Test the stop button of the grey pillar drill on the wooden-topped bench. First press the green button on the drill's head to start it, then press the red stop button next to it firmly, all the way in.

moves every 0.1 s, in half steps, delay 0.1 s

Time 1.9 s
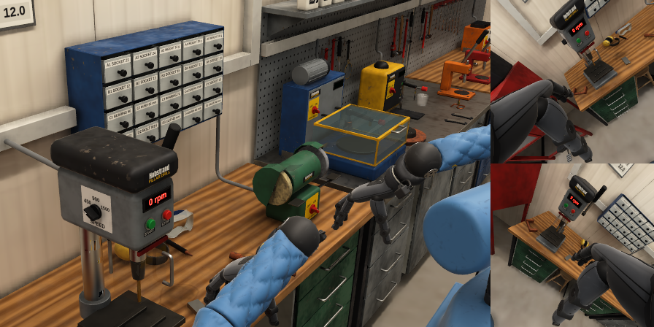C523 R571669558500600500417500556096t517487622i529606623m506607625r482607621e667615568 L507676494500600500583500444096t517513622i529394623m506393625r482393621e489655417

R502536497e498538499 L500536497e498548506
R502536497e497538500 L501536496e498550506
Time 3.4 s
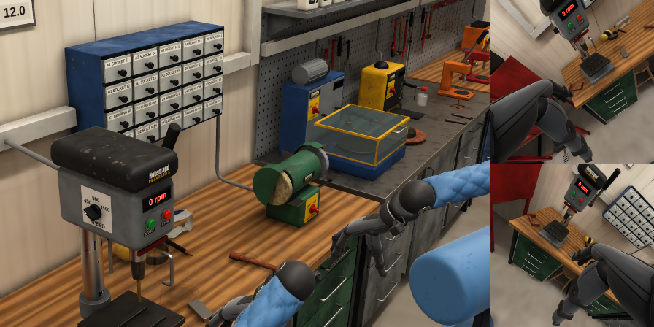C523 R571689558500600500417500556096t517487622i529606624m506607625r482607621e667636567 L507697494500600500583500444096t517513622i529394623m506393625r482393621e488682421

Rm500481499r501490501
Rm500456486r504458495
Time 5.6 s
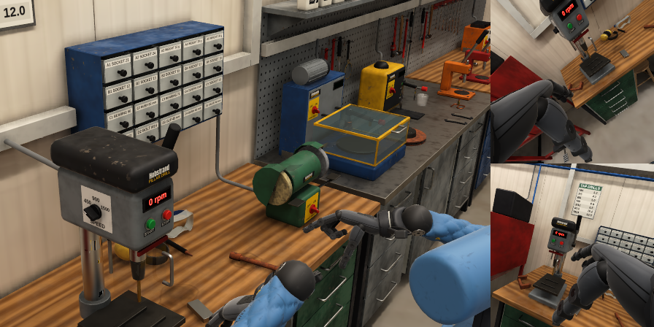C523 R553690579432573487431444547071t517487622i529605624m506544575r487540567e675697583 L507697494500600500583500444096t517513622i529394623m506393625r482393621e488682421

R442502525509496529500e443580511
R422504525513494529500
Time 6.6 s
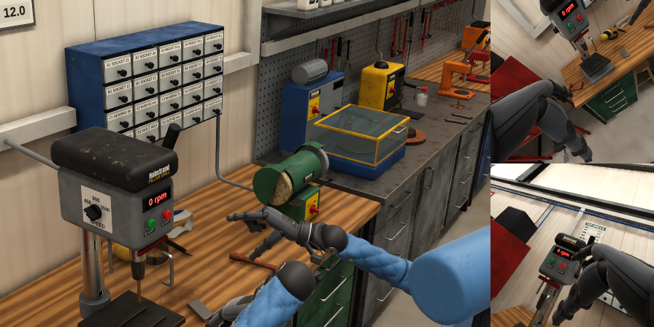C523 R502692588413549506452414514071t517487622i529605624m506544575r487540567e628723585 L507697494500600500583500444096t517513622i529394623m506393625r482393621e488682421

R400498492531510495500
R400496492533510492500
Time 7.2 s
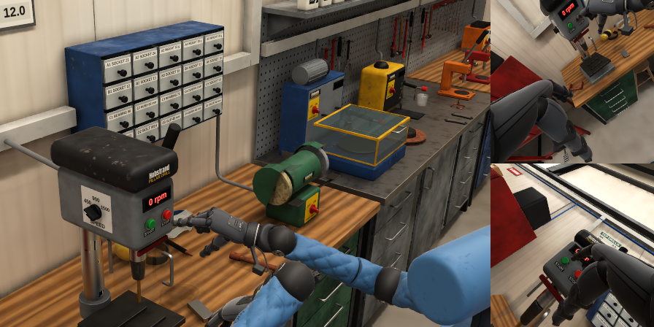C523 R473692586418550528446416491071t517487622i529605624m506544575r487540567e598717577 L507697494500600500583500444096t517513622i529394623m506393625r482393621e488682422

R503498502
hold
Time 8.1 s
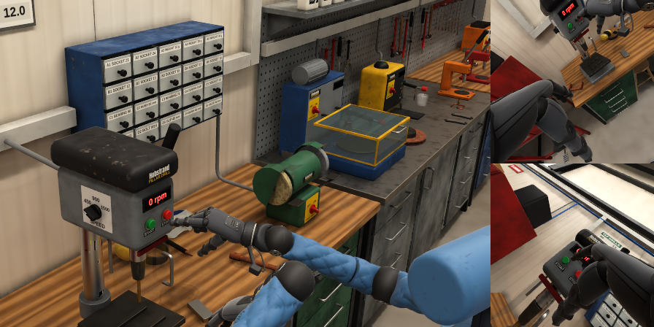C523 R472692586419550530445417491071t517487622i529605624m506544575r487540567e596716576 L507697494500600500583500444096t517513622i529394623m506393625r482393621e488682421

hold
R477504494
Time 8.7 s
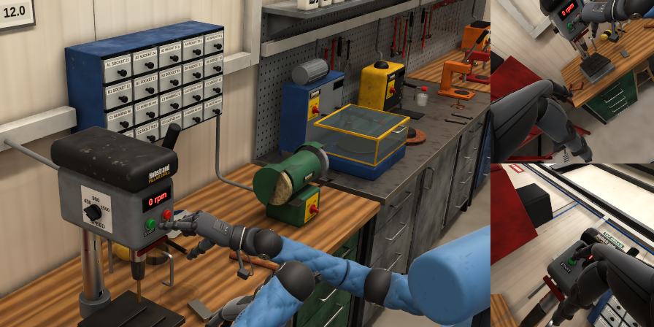C523 R464694585419550530445417490071t517487622i529605624m506544575r487540567e590715572 L507697494500600500583500444096t517513622i529394623m506393625r482393621e488682422

R485496507
R494498505i500501500
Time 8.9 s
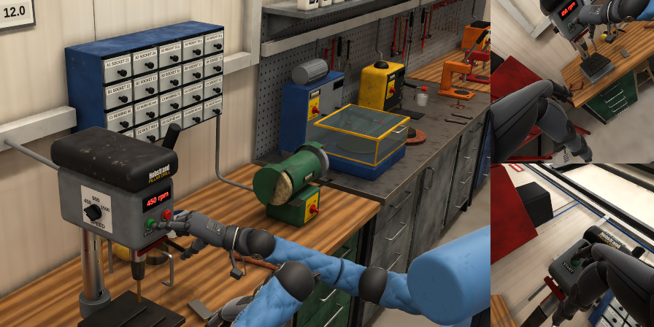C523 R460694586419550530446417490071t517487622i529605624m506544575r487540567e587713571 L507697494500600500583500444096t517513622i529394623m506393625r482393621e488682422

hold
hold
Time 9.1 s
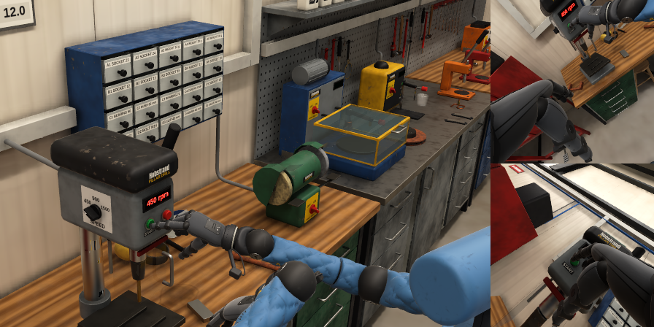C523 R460694586418549530446416489070t517487622i529603624m506544575r487540567e586712571 L507696493500600500583500444096t517513622i529394623m506393625r482393621e488682421

Ri500504499
hold
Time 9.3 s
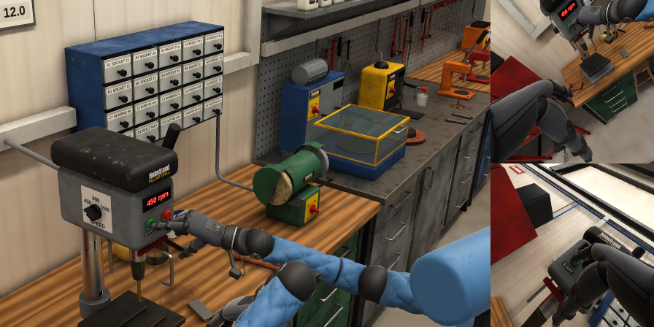C523 R460694586418549530447416489070t517487622i529603625m506544575r487540567e586712571 L507697494500600500583500444096t517513622i529394623m506393625r482393621e488682421

R503500500i500505498
R519498491
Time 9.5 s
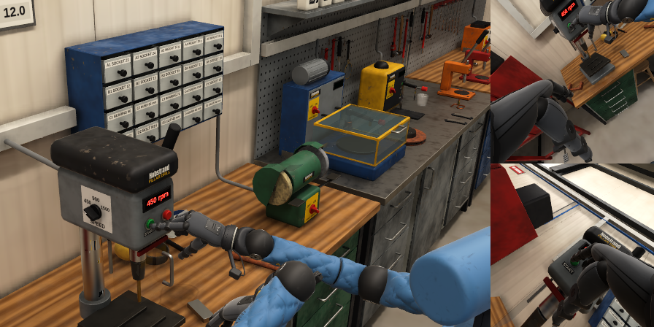C523 R460694586418548530447416489070t517487622i529603625m506544575r487540567e586712571 L507697494500600500583500444096t517513622i529394623m506393625r482393621e488682421

R537496493i500504498
R553496509
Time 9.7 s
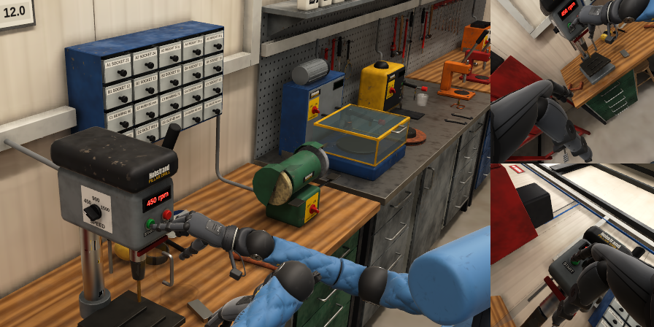C523 R461695586418549530446416490071t517487622i529604624m506544575r487540567e588713571 L506697494500600500583500444096t517513622i529394623m506393625r482393621e488682421

R553496529i500502499
R539498548i500502500
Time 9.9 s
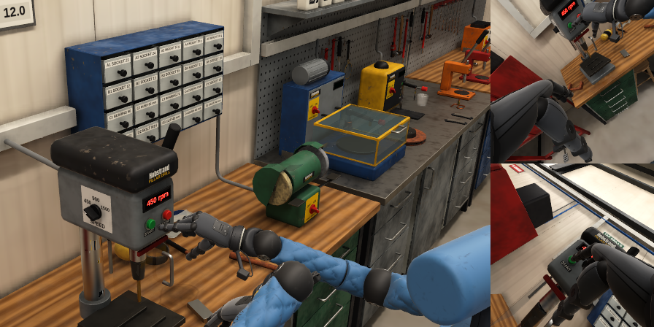C523 R466695587419549530446417490071t517487622i529604624m506544575r487540567e592716574 L506697494500600500583500444096t517513622i529394623m506393625r482393621e488682421

R520498551
R496498539
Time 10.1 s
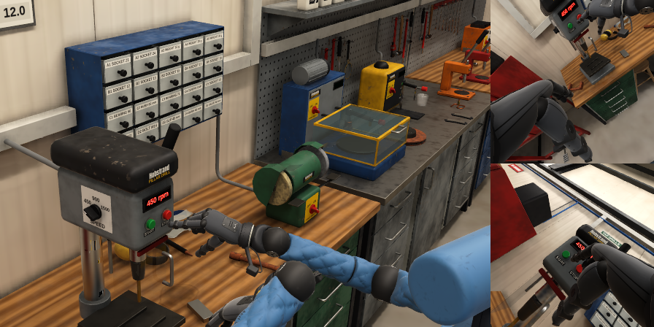C523 R471695592419550530446417490071t517487622i529604624m506544575r487540567e597714577 L507697494500600500583500444096t517513622i529394623m506393625r482393621e488682421

R482498524
R479496515
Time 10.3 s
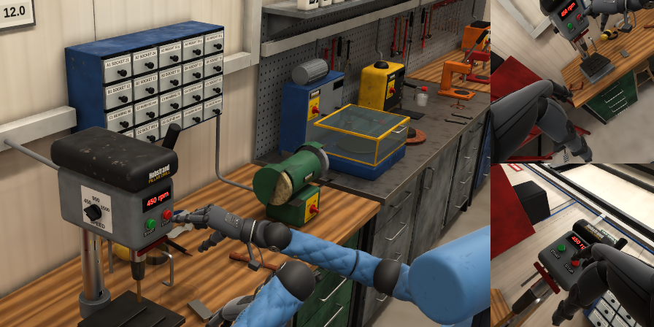C523 R471695597419550530446417490071t517487622i529605624m506544575r487540567e597711579 L507697494500600500583500444096t517513622i529394623m506393625r482393621e488682421

R485496511
R489500509
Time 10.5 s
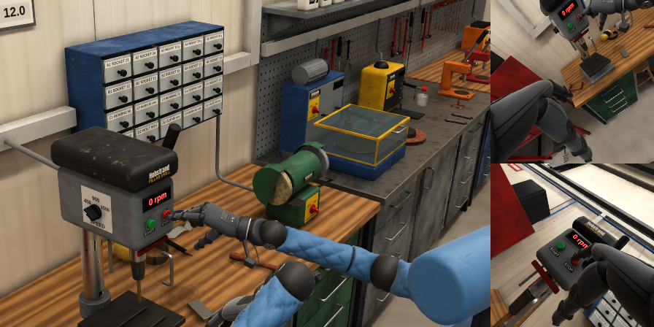C523 R469694599418549530446416490070t517487622i529603624m506544575r487540567e596708579 L507697494500600500583500444096t517513622i529394623m506393625r482393621e488682421

hold
Ri500505499 L496500502
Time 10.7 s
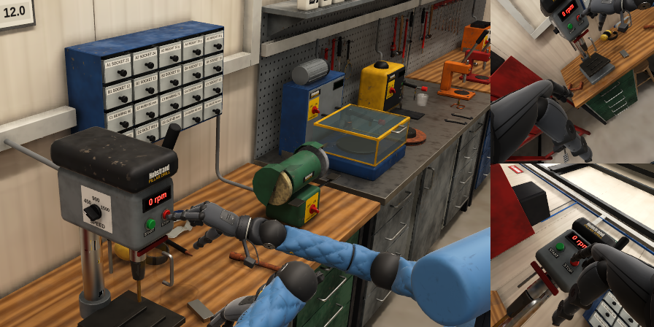C523 R468694599418548530447416489070t517487622i529602625m506544575r487540567e595707579 L508696493500600500583500444096t517513622i529394623m506393625r482393621e488682421

hold
R500502503i501506498
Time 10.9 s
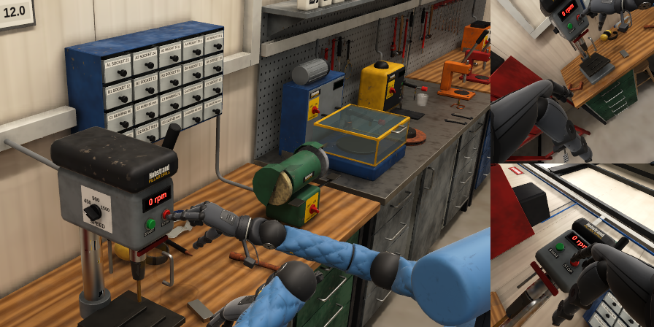C523 R468694599417548529447416488070t517487622i529601625m506544575r487540567e595707579 L507696494500600500583500444096t517513622i529394623m506393625r482393621e488682421

R520500490i501507497
R547498470
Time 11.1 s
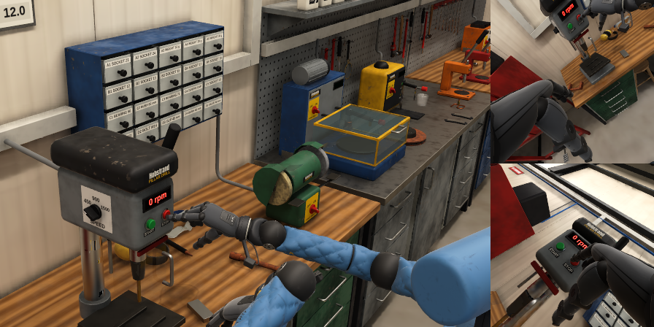C523 R468695599417548530447416488070t517487622i529603624m506544575r487540567e595707579 L507697494500600500583500444096t517513622i529394623m506393625r482393621e488682422

R576496454e553562506
R589492446i500501500e559560503
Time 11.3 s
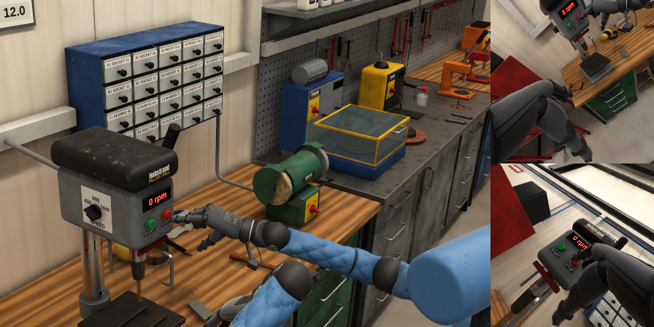C523 R472695596418549530446417490071t517487622i529605624m506544575r487540567e599712580 L506697494501600500583499444096t517513622i529394623m506393625r482393621e488682422

R586494446 L505496496
R573498454
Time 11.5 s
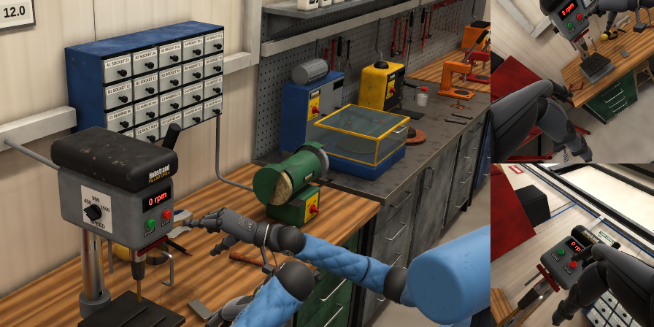C523 R482695591419549530446417490071t517487622i529605624m506544575r487540567e606720580 L507697494500600500583500444096t517513622i529394623m506393625r482393621e488682421

R552500466
R534498477
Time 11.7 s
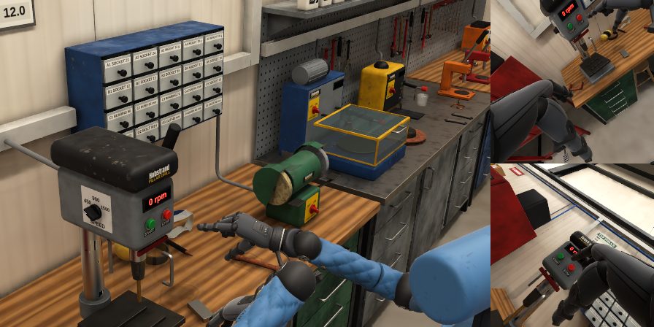C523 R490695586419549530446417490072t517487622i529606624m506544575r487540567e613724581 L507696494500600500583500444096t517513622i529394623m506393625r482393621e488682421

R517498487
hold
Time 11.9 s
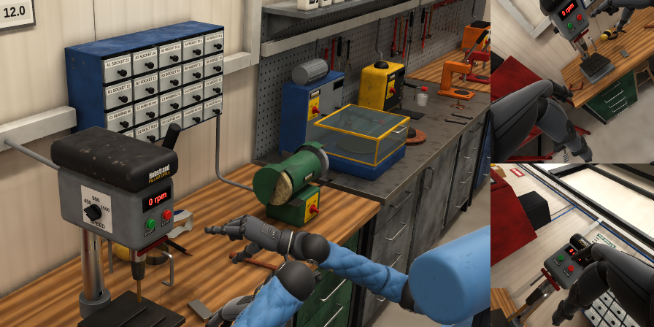C523 R494695583419550530445417490072t517487622i529606624m506544575r487540567e615725581 L507697494500600500583500444096t517513622i529394623m506393625r482393621e488682421

hold
hold
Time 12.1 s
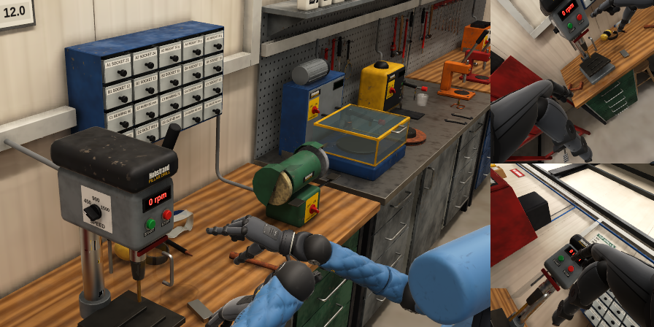C523 R495695583419550530446417490072t517487622i529606624m506544575r487540567e616725581 L507697494500600500583500444096t517513622i529394623m506393625r482393621e488682421

hold
hold
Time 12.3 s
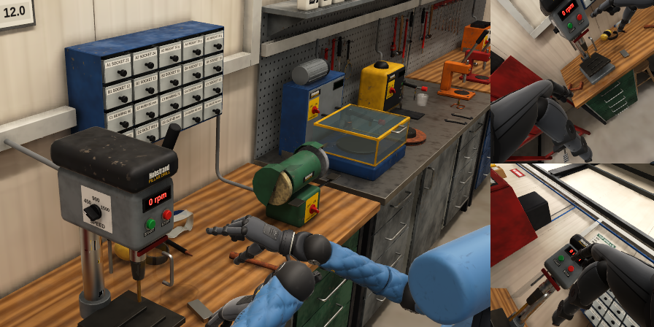C523 R495695583419550530445417490072t517487622i529606624m506544575r487540567e616725581 L507697494500600500583500444096t517513622i529394623m506393625r482393621e488682421

hold
hold
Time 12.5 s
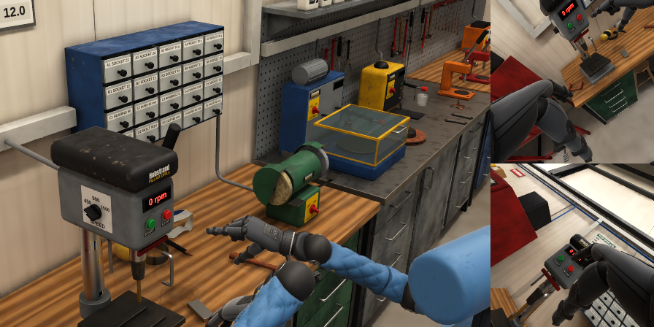C523 R495695583419550530445417490072t517487622i529606624m506544575r487540567e616725581 L507697494500600500583500444096t517513622i529394623m506393625r482393621e488682421

hold
hold
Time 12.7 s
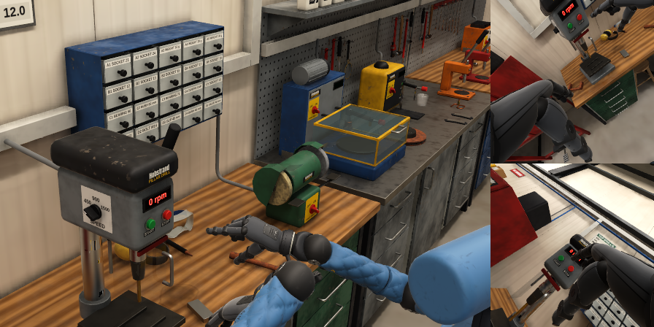C523 R495695583419550530445417490072t517487622i529606624m506544575r487540567e616725581 L507697494500600500583500444096t517513622i529394623m506393625r482393621e488682421

hold
hold
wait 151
done
